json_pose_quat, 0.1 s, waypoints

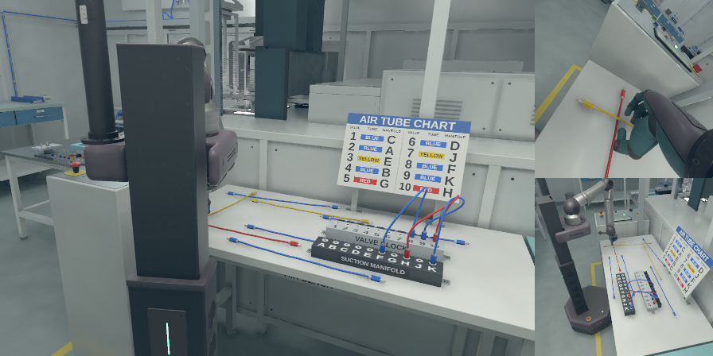R 384 76 46, 2 -2 -100, 53 85 -1, 14, tips 17 27 106, 17 68 108, 6 43 74, -10 40 66, -21 39 59. Base. Camera -822 -265 554, 95 8 -29, 9 -100 2
{"arm": {"position": [0.384, 0.076, 0.046], "rotation": [0.014, 0.278, 0.961, -0.009], "gripper": 0.014, "thumb": [0.017, 0.027, 0.106], "index": [0.017, 0.068, 0.108], "middle": [0.006, 0.043, 0.074], "ring": [-0.010, 0.040, 0.066], "little": [-0.021, 0.039, 0.059]}, "base": [0.000, 0.000, 0.000]}

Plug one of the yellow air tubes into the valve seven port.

{"arm": {"position": [0.344, 0.119, 0.051], "rotation": [-0.029, 0.206, 0.978, 0.003], "thumb": [0.018, 0.026, 0.107], "index": [0.017, 0.067, 0.108], "ring": [-0.010, 0.040, 0.068]}, "base": [-0.001, 0.000, 0.000]}
